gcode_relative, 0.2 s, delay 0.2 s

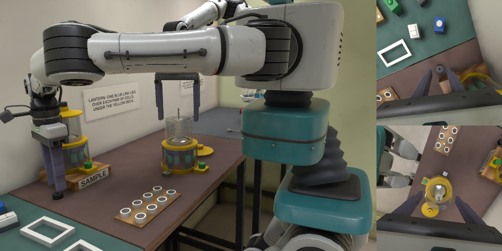R 373 1 175, 0 0 -100, 97 26 0, 107. L 560 328 45, 0 0 -100, 96 -26 0, 47. Base. Camera -83 740 367, 48 -84 -25, -87 -49 -2

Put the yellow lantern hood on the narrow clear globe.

T1 G91 G1 X1.4 Y-34.1 Z3.2 A0.0 B0.4 C-2.6 S106.8
